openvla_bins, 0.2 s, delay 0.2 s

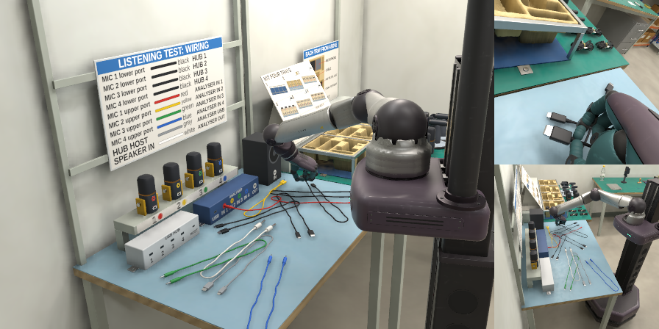R 208 65 1783, 3 86 51, 100 -6 4, 0, tips 18 38 106, 19 52 107, 6 45 63, -10 42 56, -22 42 51. Base. Camera 729, -4 -93 -35

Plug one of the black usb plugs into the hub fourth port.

128 114 126 128 126 127 0 128 128 128 128 128 128 128 128 128 128 128 128 128 128 128 128 128 128
